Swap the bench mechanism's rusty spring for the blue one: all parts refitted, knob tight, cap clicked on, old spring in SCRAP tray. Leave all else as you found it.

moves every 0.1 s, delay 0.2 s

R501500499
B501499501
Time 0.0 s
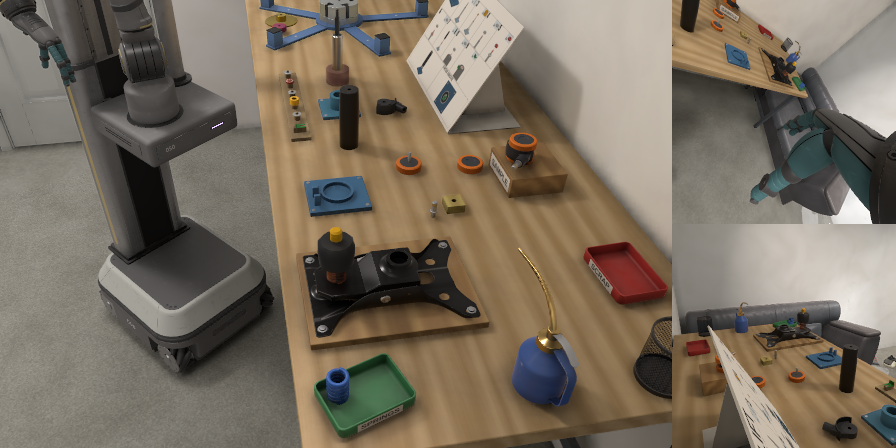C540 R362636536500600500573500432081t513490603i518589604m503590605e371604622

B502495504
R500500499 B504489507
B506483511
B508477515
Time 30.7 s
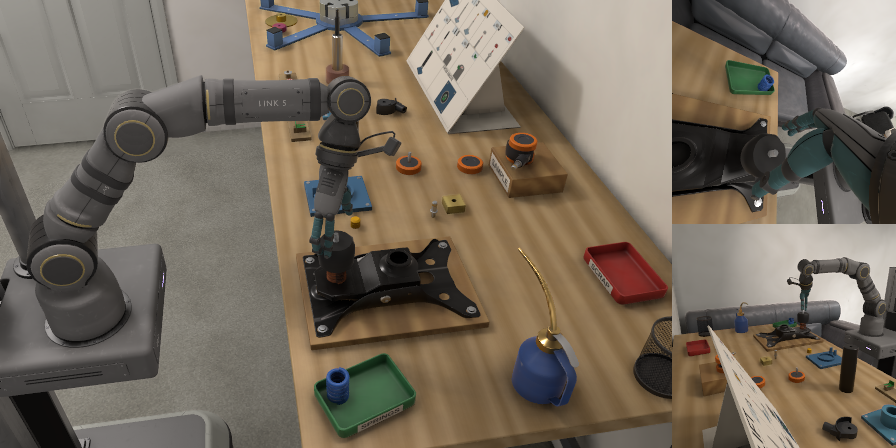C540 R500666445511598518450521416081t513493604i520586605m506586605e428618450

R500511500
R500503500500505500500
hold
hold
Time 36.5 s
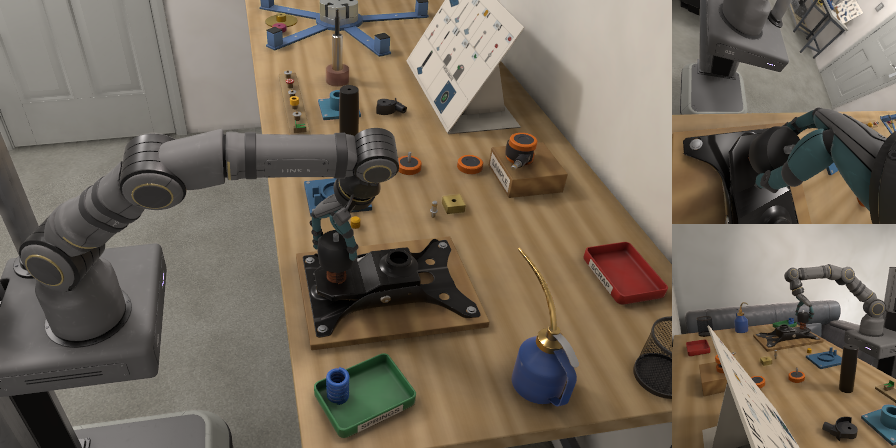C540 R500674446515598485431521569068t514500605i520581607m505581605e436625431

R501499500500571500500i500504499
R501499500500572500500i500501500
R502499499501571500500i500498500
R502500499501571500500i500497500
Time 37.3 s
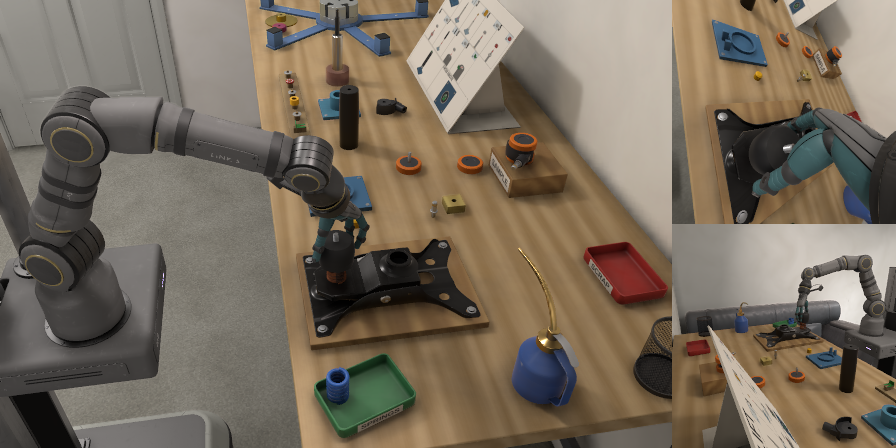C540 R500674445482598487579522557074t513495605i520581607m505583605e414609435

R501499498500571499500i500504498
R501499498500571500500
R501500498499572500500i500504498
R500500498499572500500i500503498
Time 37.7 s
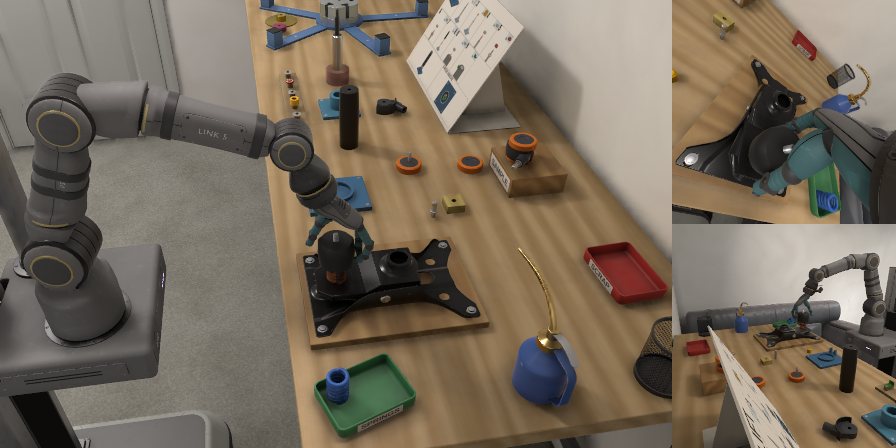C540 R500674445479598506594522475075t513495605i520582607m505583605e408607440

R500500498499572499500
R499499499499572499500
R499500499499572500500
R498500500499572500500
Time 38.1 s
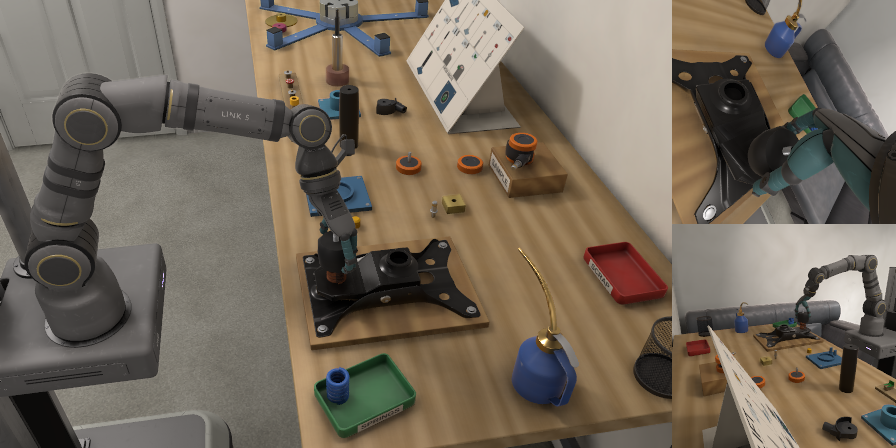C540 R500674445491598520540522411075t513495605i520582607m505583605e414609445

R498500500500570500500t500503500m500497500
R498500501500563500500t500505500i500501499m500495500
R499500500500553501500i500501499m500495500
R499500500500534501500t500504500i500502499m500495500
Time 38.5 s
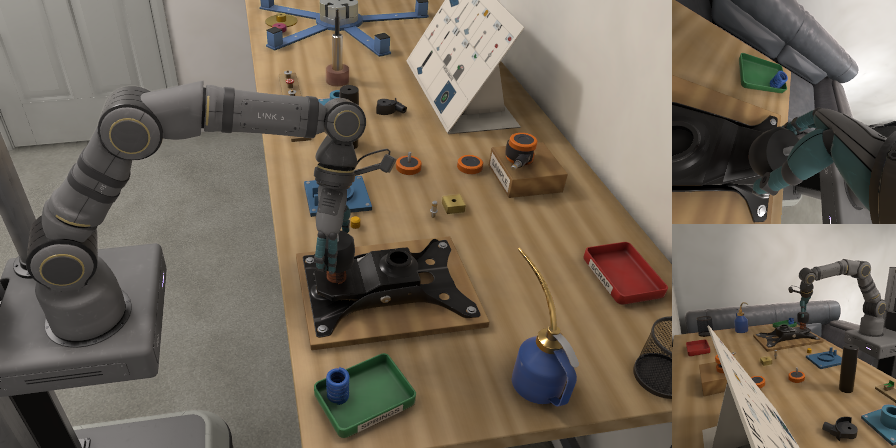C540 R500674445510598519456521413072t513497605i520581607m505581605e426616450

R500500499t500504500i501503498m500495500
Rt500505500i501503498m500495500
Rt500501500i500508498m500499500
Rt500506501i500505499m500497500
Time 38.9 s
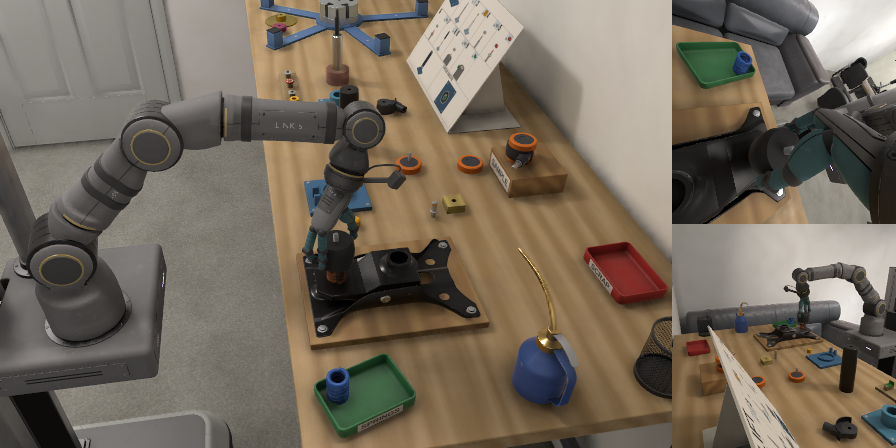C540 R500674445516598514426521436064t513501605i519579607m505576605e433622450

R500500500500497500500t500513500i499500500m500494499
R500500499500483500500t501518500i500494501m500492499
R501500499500466500500m500492499
R501500498500448500500t500516499i500496500m500490499
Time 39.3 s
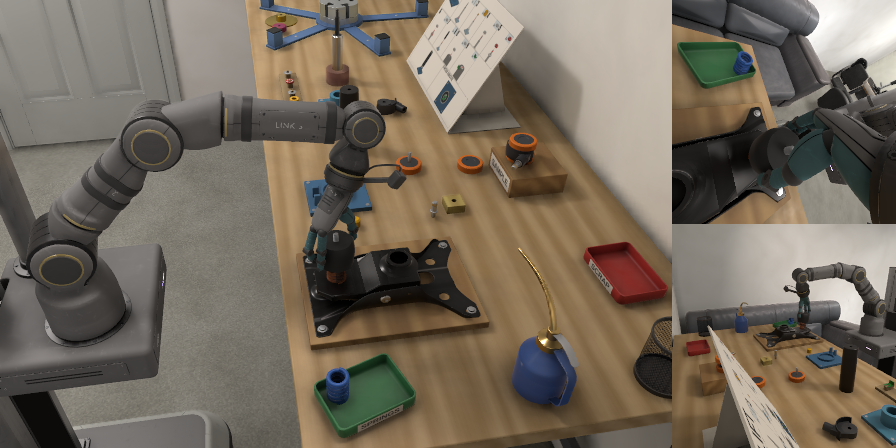C540 R500674446515598514427521435063t513504605i519582606m505575605e433622450

R501500498500436500500t499515499
R501500498500430499500i500499500
R501500498500428499500m501489499
R502500498500428500500
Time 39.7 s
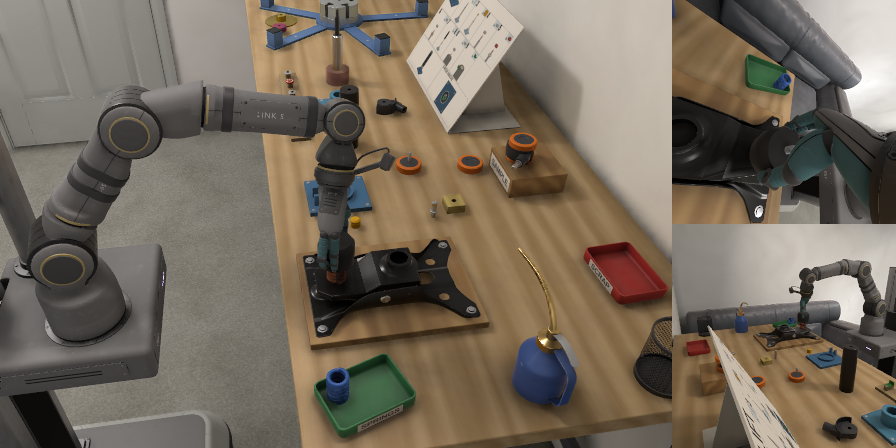C540 R500674446506598520470521407059t514505605i519577607m504576605e426616450

R502500498500428500500
R502500499501428500500
R502500499501427500500
R502500500501427500500t497515499
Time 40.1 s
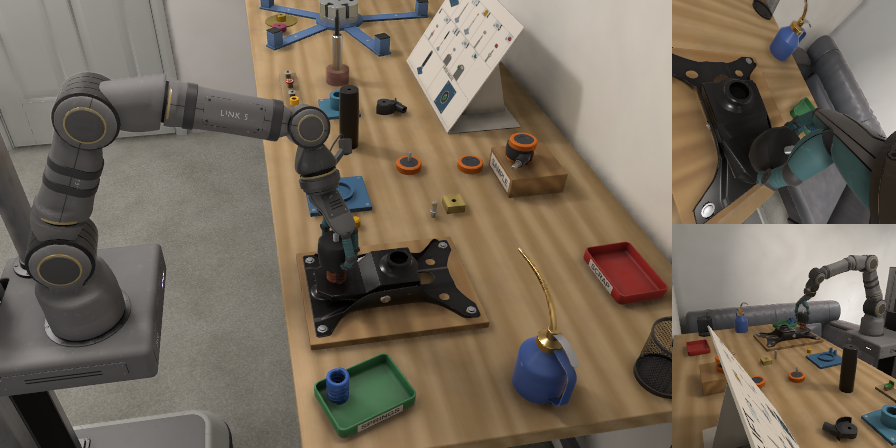C540 R500674446486598516562521425059t514505605i520577607m505575605e413609445

R501500500501428499500
R501500500501428499500
R501500500501428500500
R501500500501428500500
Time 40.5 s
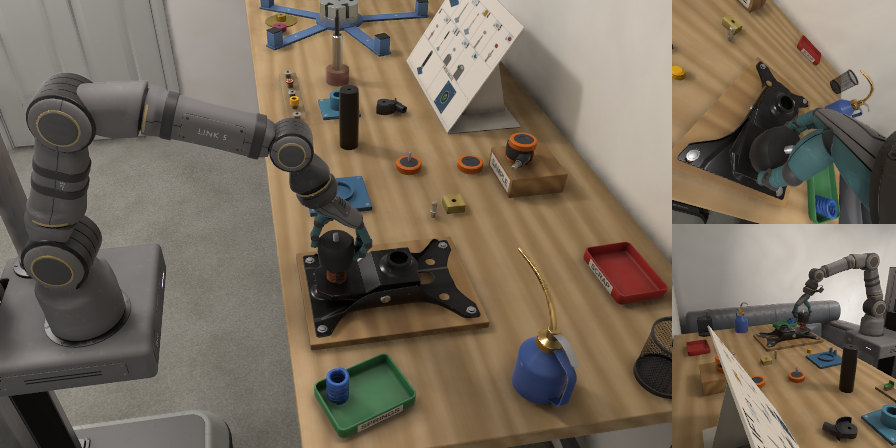C540 R500674446478598499598522502059t514505605i520577607m505576605e408607440

R501500500501428500500
R501500500501428500500
R500500501501427500500
R500500500501427500500
